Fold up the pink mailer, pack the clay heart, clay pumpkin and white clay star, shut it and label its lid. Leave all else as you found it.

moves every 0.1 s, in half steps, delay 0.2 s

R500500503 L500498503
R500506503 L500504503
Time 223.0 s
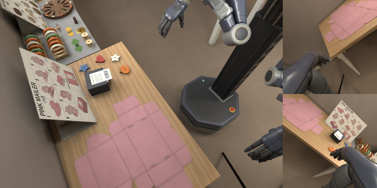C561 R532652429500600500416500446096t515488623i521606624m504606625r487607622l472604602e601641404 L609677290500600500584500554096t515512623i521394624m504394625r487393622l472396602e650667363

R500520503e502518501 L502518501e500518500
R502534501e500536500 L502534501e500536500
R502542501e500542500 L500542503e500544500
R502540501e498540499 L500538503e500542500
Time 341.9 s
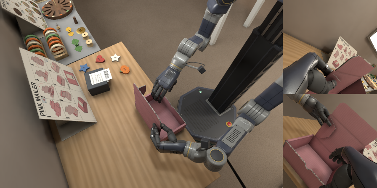C561 R518679350483597481436475427078t515500624i521593625m504593625r487593621l473593608e575678434 L506662303451517586587500549002t515471624i521453624m506453625r488452621l472451609e611672322

R450500580500532500500
R449502569501536498500
R449502562503538497500 Lt499485496i499505498m499508495r500501500
R446502559503538497500
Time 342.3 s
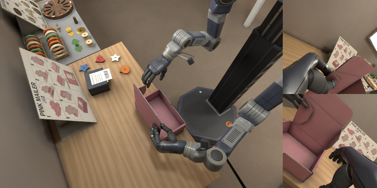C561 R506679369478596484422473444078t515500624i521593625m504593625r487593621l473593608e588678434 L506662303451517586587500549003t515471624i521453624m506453625r488452621l472451609e611672322

R442502561503536497500
R435500563502530494500
R430500567502524491500
R423500569502522491500
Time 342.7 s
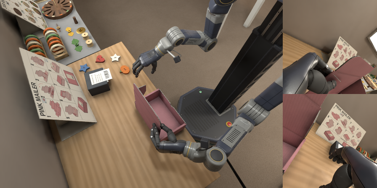C561 R493680383478597491409476467078t515500624i521593625m504593625r487593621l473593608e583678434 L506662303451517586587500549003t514471624i521454624m502454625r488452621l472451609e611672322

R420500569502520491500e426490517
R417500567502518491500 Li499504499m503508495r500501499
R416502565502518491500
R412500563501518493500
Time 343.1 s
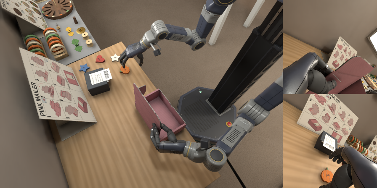C561 R476680398484599496403484482078t515500624i521593625m504593625r487593621l473593608e568677436 L506662303451517586587500549003t514471624i521454624m503454625r488452621l472451609e611672322

R412500560501518493500
R412500560501518493500
R411500559501516493500
R410500556501516493500e428452516
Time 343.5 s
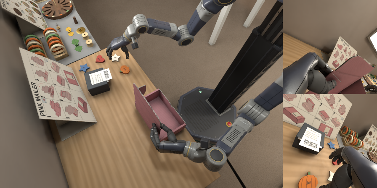C561 R456681412491600498401491496078t515500624i521593625m504593625r487593621l473593608e552672440 L506662303451517586587500549003t514471624i521453624m504453625r488452621l472451609e611672322

R409500555501516493500e427446513
R409500557501516496500e430442507
R409500555501514496500
R431498540501510496500
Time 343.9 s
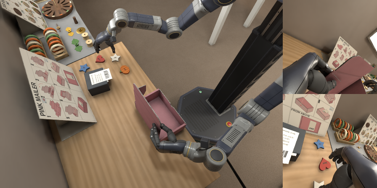C561 R435681425498600499400498508078t515500624i521593625m504593625r487593621l473593608e535661443 L506662303451517586587500549003t514471624i521453625m504453625r488452621l472451609e611672322

R470498517
hold
Lt498485496r500500501
R501498498
